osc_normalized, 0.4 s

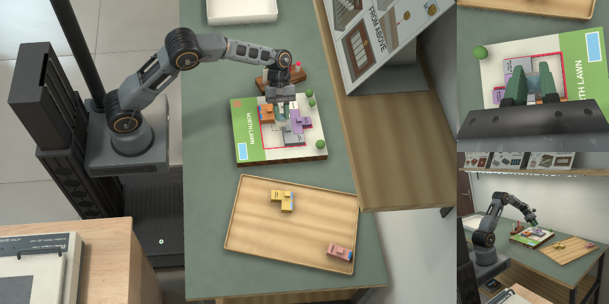R 585 -12 150, 3 -69 -73, -100 -5 0, 21. Base. Camera 378 -943 1485, 1 51 -86, 100 -6 -2

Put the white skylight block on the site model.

[-0.039, 0.148, -0.104, -0.010, 0.007, -0.023, 0.98, 0.000, 0.000, 0.000]
